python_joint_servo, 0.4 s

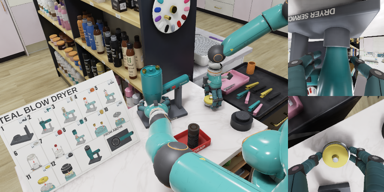R joints 78 96 -101 103 -85 52 71, 368 -488 24, 2 0 -100, -64 77 -1, 66, tips 0 -43 146, 12 40 147, -12 40 147. L joints 91 -3 -103 43 -40 -10 52, 571 -312 84, 50 -80 -34, 85 53 1, 74, tips 0 46 145, 12 -45 147, -12 -45 147. Torso joints 477. Base. Camera 197 410 735, 40 -69 -60, -89 -45 -8
right.servo_j([1.357, 1.677, -1.761, 1.797, -1.478, 0.904, 1.243])
right.gripper.move(0.066)
right.move_thumb(0.000, -0.043, 0.146)
right.move_index(0.012, 0.040, 0.147)
right.move_middle(-0.012, 0.040, 0.147)
left.servo_j([1.596, -0.061, -1.797, 0.756, -0.693, -0.177, 0.905])
left.gripper.move(0.074)
left.move_thumb(0.000, 0.046, 0.145)
left.move_index(0.012, -0.045, 0.147)
left.move_middle(-0.012, -0.045, 0.147)
torso.move(0.477)
base.move(0.000, 0.000, 0.000)

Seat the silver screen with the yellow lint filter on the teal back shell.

right.gripper.move(0.050)
right.move_thumb(0.000, -0.033, 0.145)
right.move_index(0.012, 0.034, 0.146)
right.move_middle(-0.012, 0.035, 0.146)
left.gripper.move(0.075)
left.move_thumb(0.000, 0.047, 0.145)
